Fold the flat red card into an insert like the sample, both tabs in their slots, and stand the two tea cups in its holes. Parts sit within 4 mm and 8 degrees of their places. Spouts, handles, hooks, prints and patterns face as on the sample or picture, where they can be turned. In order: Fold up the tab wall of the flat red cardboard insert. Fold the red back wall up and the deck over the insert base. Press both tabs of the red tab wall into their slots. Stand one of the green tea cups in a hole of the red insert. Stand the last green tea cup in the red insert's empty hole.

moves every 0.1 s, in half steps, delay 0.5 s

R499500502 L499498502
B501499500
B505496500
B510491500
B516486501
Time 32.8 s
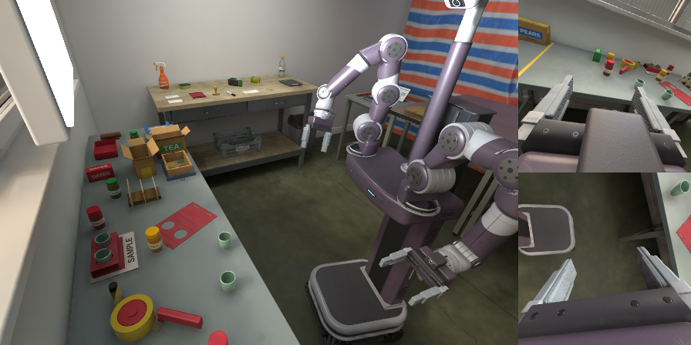C532 R566628499483590460409470472094e626530513 L591641351405507468468488594094e647569366

B521482501
B526477501
B530473501
B535470501
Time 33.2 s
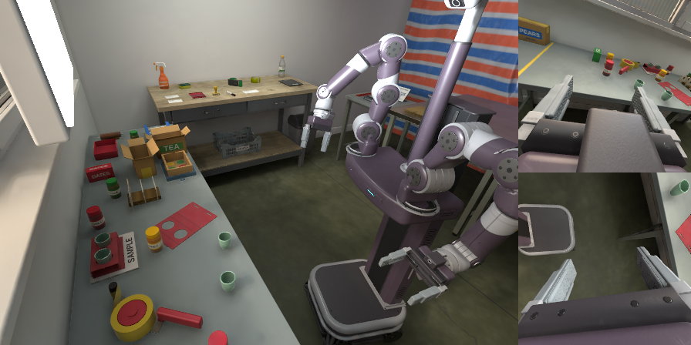C532 R564628500482590461409470472094e624530514 L590641352405506469468488594094e645569368

B539467501
B542463501
B545460501
B549457501
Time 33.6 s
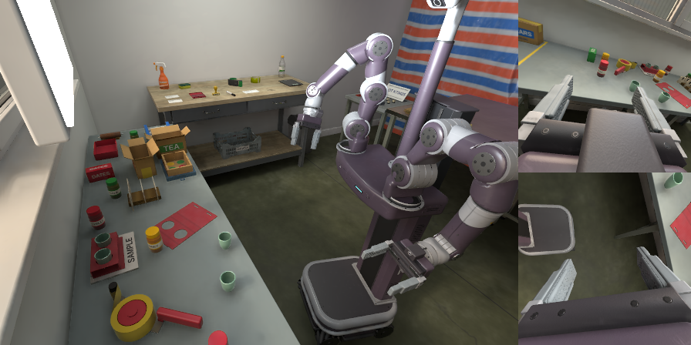C532 R554628506482590461409470472094e615530519 L579641358405507468468488594094e637569373

B551455502
B553454502
B555453502
B556451501
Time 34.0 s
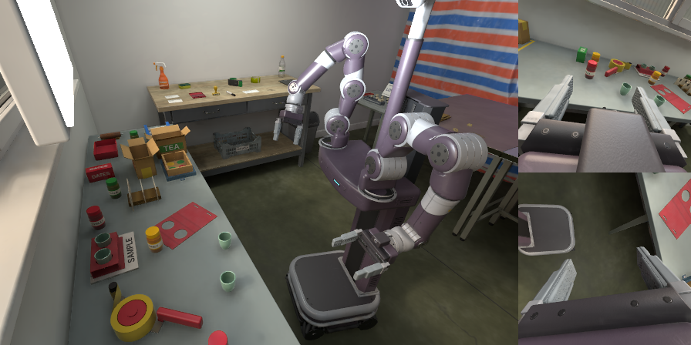C532 R535628517483590461409470471094e597530530 L561641369406507468467488594094e619569383

B556450502
B556451502
B556452502
B555452501
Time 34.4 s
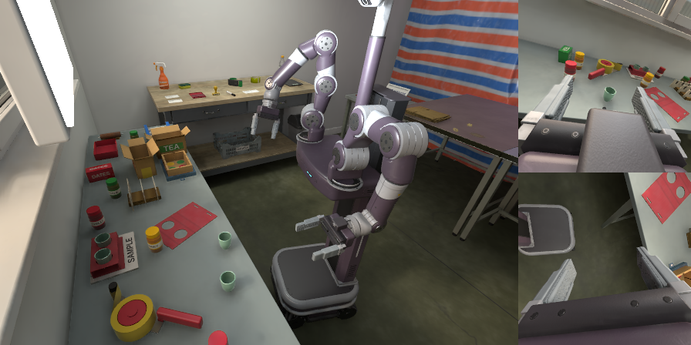C532 R509628532483590460409470471094e573530544 L536641384406507467467488594094e595569398

B553453501
B551455502
B549457502
B547460501
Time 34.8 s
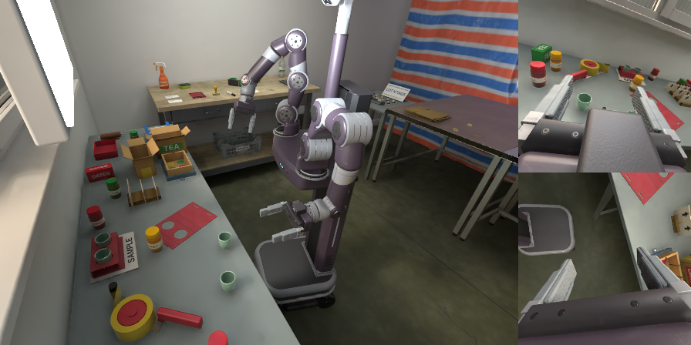C532 R478628549483590460409470471094e538530564 L506641401406507467466488593094e562569418

B544463501
B539466501
B535469501
B531473501
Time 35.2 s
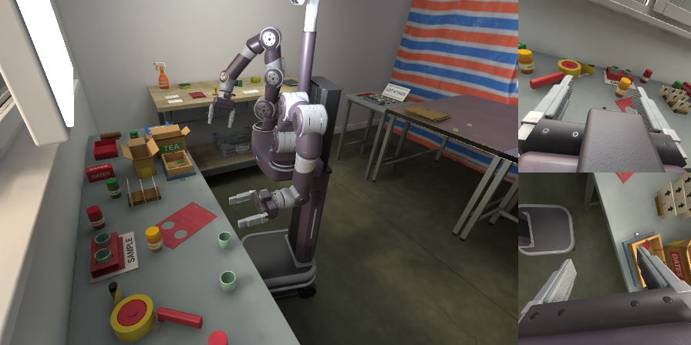C532 R456628562483590460409470470094e519530575 L484641414406507466466488593094e543569429

B527477501
B521481501
R503498499 L503500499 B516485501
B511490500
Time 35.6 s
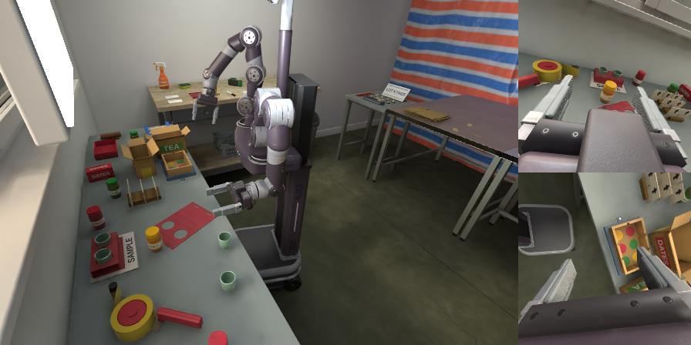C532 R435629573484590460409470470094e497530587 L463641425406507466466488593094e522569441

B506495500
hold
hold
hold
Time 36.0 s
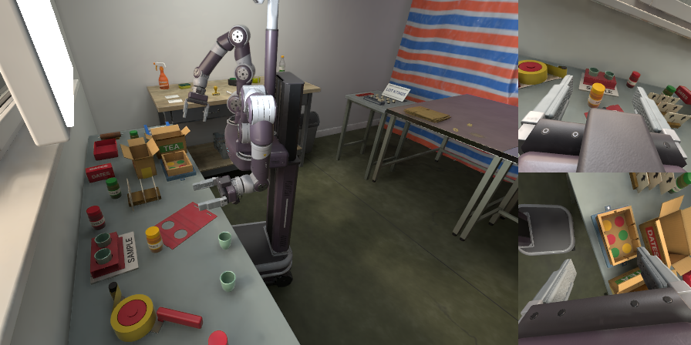C532 R422629580484590460409470470094e484530595 L451641432406507466465488593094e509569449

hold
hold
R492508506510498501460 L497500495496498492460
R479514508521494507460 L499502483491494482460
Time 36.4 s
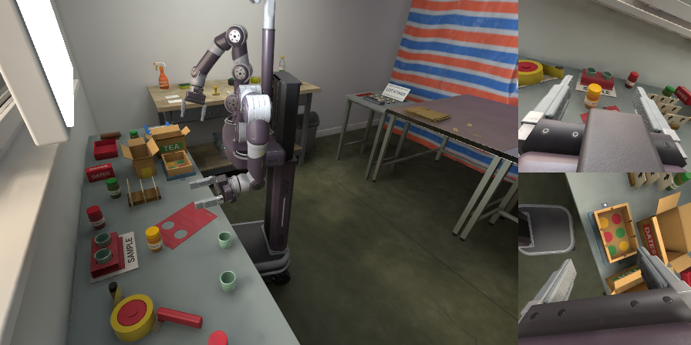C532 R420628581484590460410470470094e480530597 L449641434406507466465488593094e505569451

R442516498534490519460 L503504470483490467460
R405512483540484532460 L507506458477486455460
R382502448532480539460 L511506453476484448460
R380492416516478543486 L516506450477486447484
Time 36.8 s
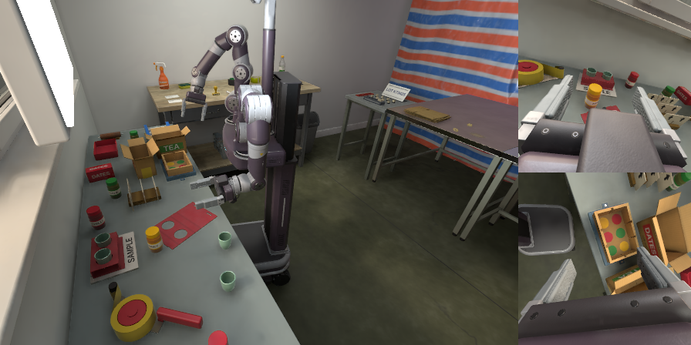C532 R420628581484590461410470469094e480530597 L450641434406507466465488593094e505569451

R395488389502478540500 L522506450478488443500
R413486376495476536500 L529506455482490444500
R436488371488476530500 L531504462486492445500
R452490372486478525500 L532502466489494448500
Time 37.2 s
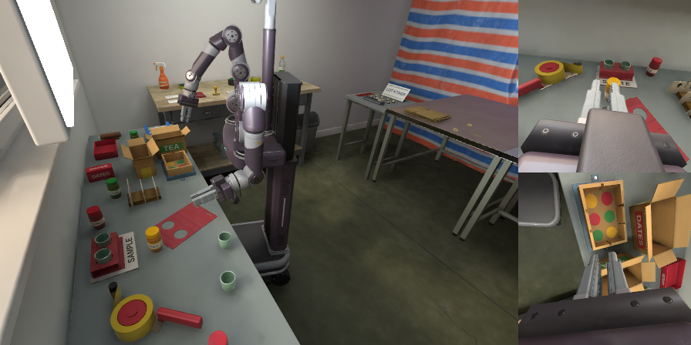C532 R406632579472594482418466453000e474529597 L451642426414525456458511590002e502561456

R465494365484478524500 L533502468492494447500
R475496354482476524500 L535504469493496443500
R486502345479474521500 L533504475498498439500
R497506344479474519500 L531504482505502439500
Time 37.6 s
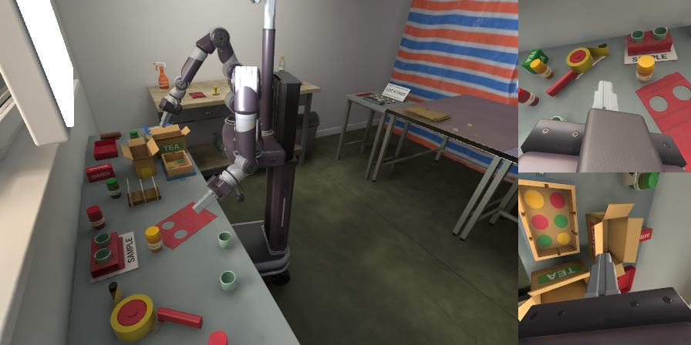C532 R383630553450583476441447440000e456533588 L456644415435551444463544582000e495549468

R509506346479474519500 L501504503517508447500e474488517
R521500347479474519500 L462506526528518457500
R527496376481478513500e510558463 L445502533531520470500
R523496419487486508500e576682551 L454502527524514483500
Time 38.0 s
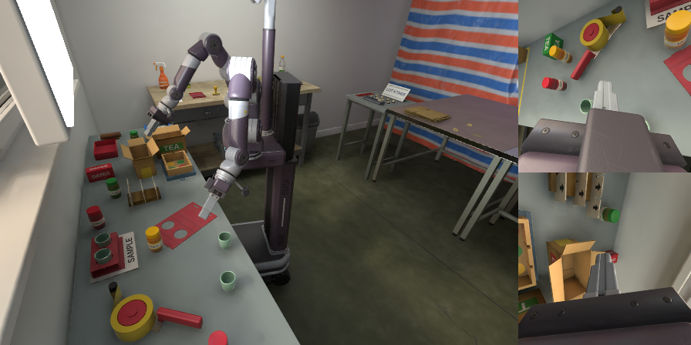C532 R377630528443573461458434438000e450537580 L462645409458567439480558579000e492545473

R522494450490490505500e574678563 L460506527518510491500
R528494457490490505500e556642543 L461506530516512495500e479496481
R536500453490488505500e538610520 L462502528514512496500e481504494
R532504451490490505500e515566499 L462504526516512497500
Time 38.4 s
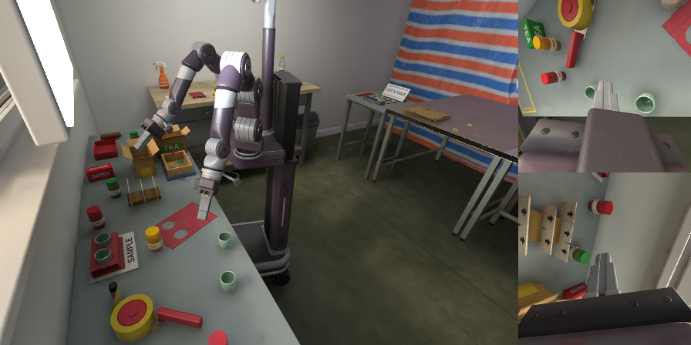C532 R379632493444558441479421443000e445549564 L459646411482587455510548587000e484540475

R526500452492490504500e506538489 L461500525516510495500e492504499
R532506451494488500500e504532487 L458500527515512492500e477506499
R538508453494488498500e501526484 L456500532515512492500
R540510454494486498500e502524482 L456500534515512492500e485504500
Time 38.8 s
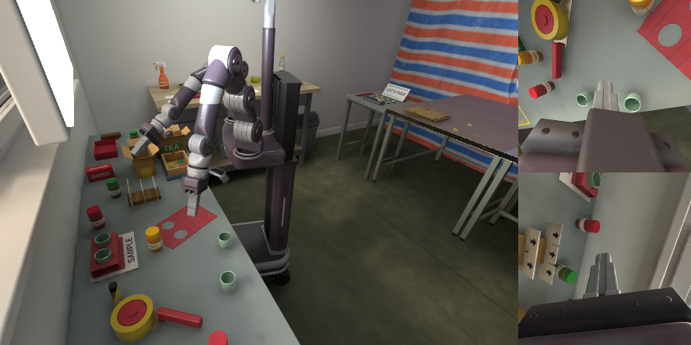C532 R382631484446554435484418445000e452567569 L452647415484592465518537591000e480537471

R540510454494486498500e502524482 L458500533515512492500e472510495
R555528444493482496500e500532475 L447502542518516489500
R577560434497476491500 L427510559524522483500
R594592433500472487500 L414526567525526481500
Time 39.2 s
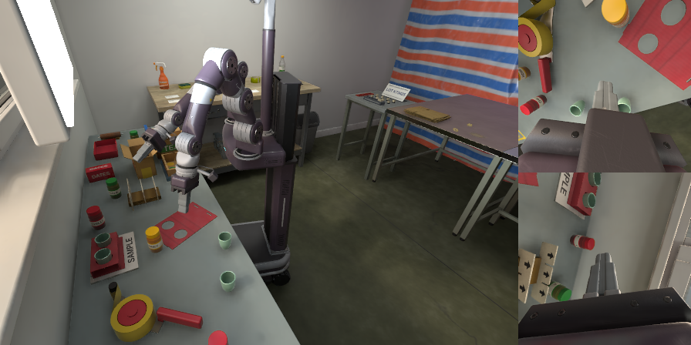C532 R389632472450549429489415449000e455579567 L442648421487597479529524593000e474539471

R597606447505474485500e503552459 L409548562517526485500
R595610465510476482500e499536456 L411568549509522492500
R595612478514478481500e501528452 L417582537502518501500
R583602489516482484500e501522456 L431580524499514504500
